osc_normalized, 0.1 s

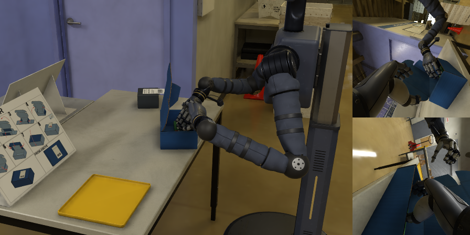R 464 49 818, 52 30 -80, -31 94 15, 60, tips 13 9 124, 21 84 125, 4 84 125, -13 86 122, -28 87 109. L 388 229 932, 70 -46 -55, 2 78 -63, 62, tips 15 -8 124, 21 -85 125, 4 -85 125, -13 -86 122, -27 -87 109. Base. Camera -48 1661 1572, 30 -87 -39, -95 -32 1

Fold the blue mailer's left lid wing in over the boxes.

[0.000, 0.000, 0.000, 0.000, 0.000, 0.000, -0.32, 0.000, 0.000, 0.000, 0.000, 0.000, 0.000, 0.000, 0.000, 0.000, 0.000, 0.000, 0.000, 0.000, 0.000, 0.000, 0.021, -0.040, -0.006, 0.071, -0.079, 0.037, -0.28, 0.000, 0.000, 0.000, 0.000, 0.000, 0.000, 0.000, 0.000, 0.000, 0.000, 0.000, 0.000, 0.000, 0.000, 0.000, 0.000, 0.000, 0.000]
